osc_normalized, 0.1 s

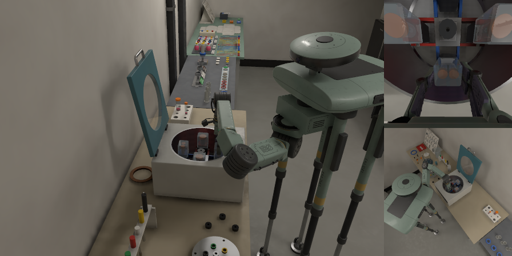R 446 -189 184, 1 -1 -100, -47 -88 0, 52. Base. Camera 1006 922 1036, -31 -80 -52, -93 36 0

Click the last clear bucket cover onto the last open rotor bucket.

[0.000, 0.000, 0.005, 0.000, 0.000, 0.000, 0.33, 0.000, 0.000, 0.000]
